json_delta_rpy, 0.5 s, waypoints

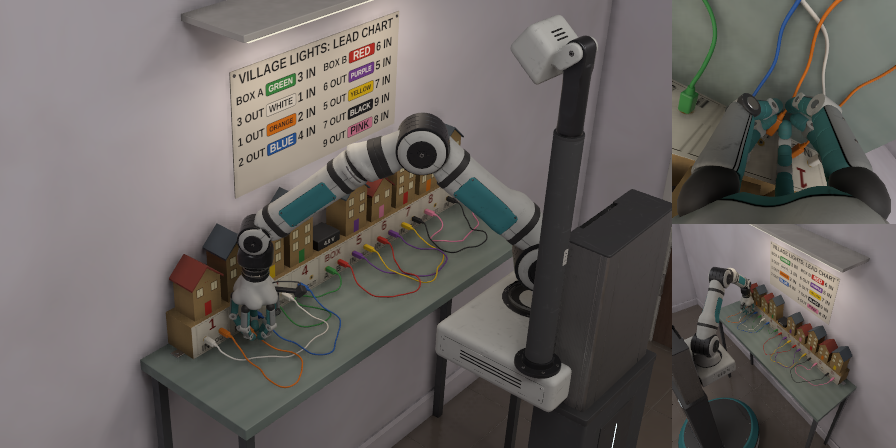R 546 361 895, 4 0 -100, 30 95 1, 17, tips 0 -16 147, 16 -5 146, 9 13 146, -9 15 147, -16 -7 147. Base. Camera -800 1597 2229, 58 -64 -50, -74 -67 1

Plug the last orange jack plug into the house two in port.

{"arm": {"position": {"x": 7.0, "y": -1.7, "z": 0.0}, "rotation": {"roll": 0.1, "pitch": -0.2, "yaw": 0.0}, "grip": 0.09, "thumb": {"thumb_x": 0.0, "thumb_y": 0.5, "thumb_z": -0.3}, "index": {"index_x": 0.7, "index_y": -0.2, "index_z": 0.1}, "middle": {"middle_x": -0.3, "middle_y": -0.1, "middle_z": -0.4}, "ring": {"ring_x": -3.0, "ring_y": -17.1, "ring_z": -7.2}, "little": {"little_x": 9.1, "little_y": 15.0, "little_z": -8.1}}, "base": {"forward": 0.7, "left": 0.7, "turn_left": 0.0}}
